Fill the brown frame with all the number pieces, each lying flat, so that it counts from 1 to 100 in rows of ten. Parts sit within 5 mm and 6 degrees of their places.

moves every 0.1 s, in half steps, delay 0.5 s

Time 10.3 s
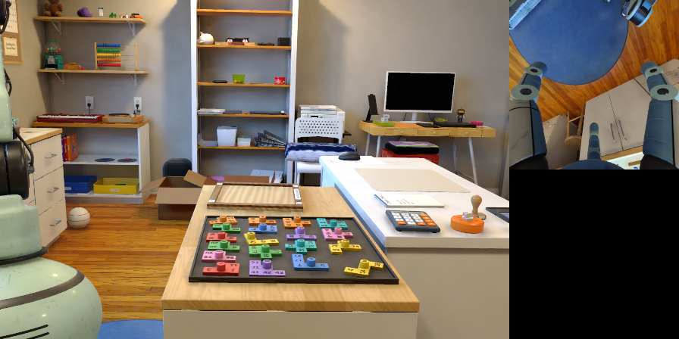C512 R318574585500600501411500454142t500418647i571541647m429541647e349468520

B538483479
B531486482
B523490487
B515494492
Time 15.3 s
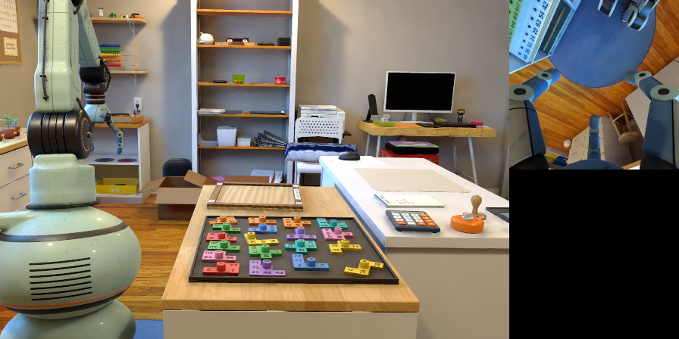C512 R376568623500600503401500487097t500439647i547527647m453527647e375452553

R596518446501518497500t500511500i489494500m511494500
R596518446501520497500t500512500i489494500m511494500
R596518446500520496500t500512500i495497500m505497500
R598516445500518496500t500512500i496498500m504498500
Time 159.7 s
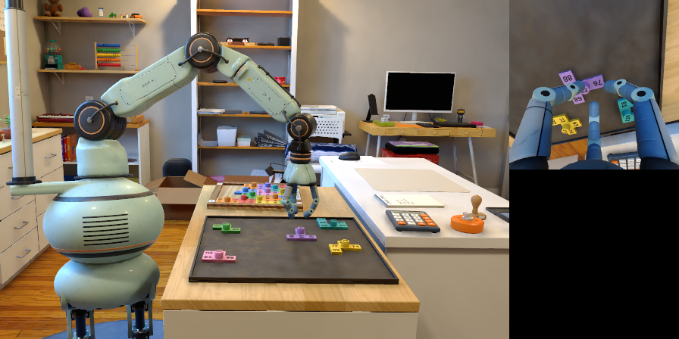C512 R530603573500600501573500568033t500475647i522513647m479512646e461492594

R501504502t500501500i499500500
R504516503t500505498i495497498m505497498
R504528504t500505500i496498500m503498500
R504534503t500504500i496498500m503498500
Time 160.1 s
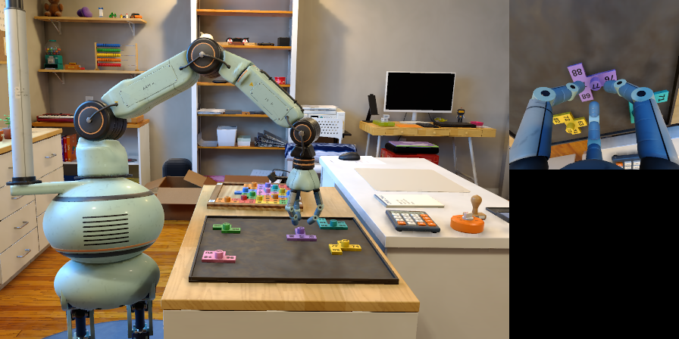C512 R531604570500600500572499569033t500475647i522513647m479512646e462494592

R500532500t500503501i497498501m502499501
R500518500t500504500i496498500m503498500
R500506500t500505500i496498500m503498500
Rt500501500i498499500m504498500
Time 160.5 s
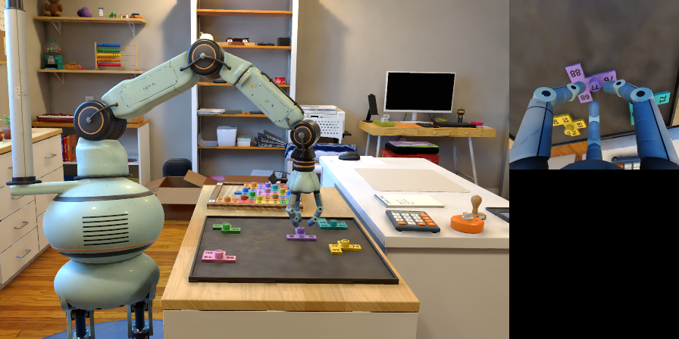C512 R532608570500600500572499569026t500479646i519511646m482511645e463496593

R500498500t500499500i501500500
R500488500t500502499i498498499m501500500
R500476500t500506498i494496497m504498498
R498464501t500507498i493496497m505497497
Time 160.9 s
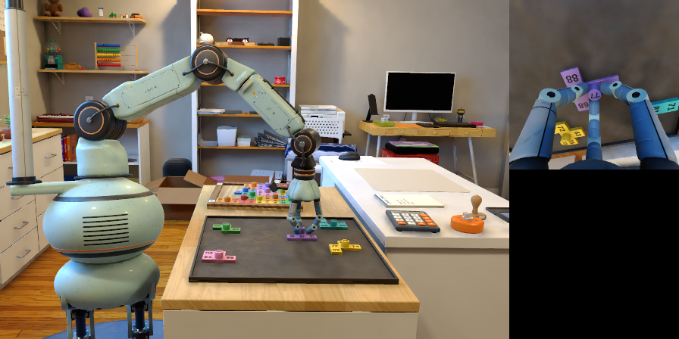C512 R532612570501600500572499569019t500483647i515510647m484509646e464499592

R499458503t500505498
R492464515
R485474532i493496497
R473484553499502503500
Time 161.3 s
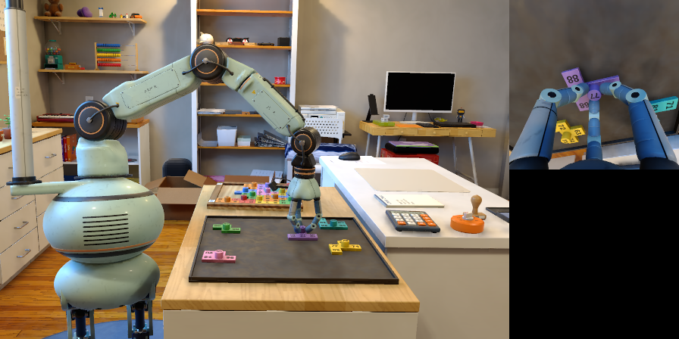C512 R532610570501600500572499569018t500484647i515509647m486509647e464497593

R462490572
R457494584t500505498m505497497
R455496589m506497497
R454498592t500506498i493495497
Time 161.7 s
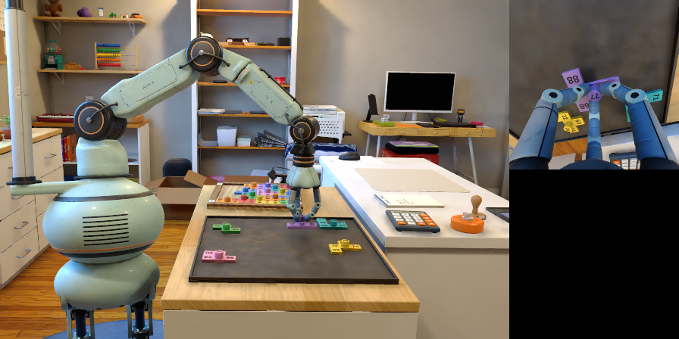C512 R530602574501600500572499569016t500484647i515509647m486508646e460491595

R454500592t500506497i493495496
R454500592i492495496m507496497
R453500590t500506497
R451500591500502500500
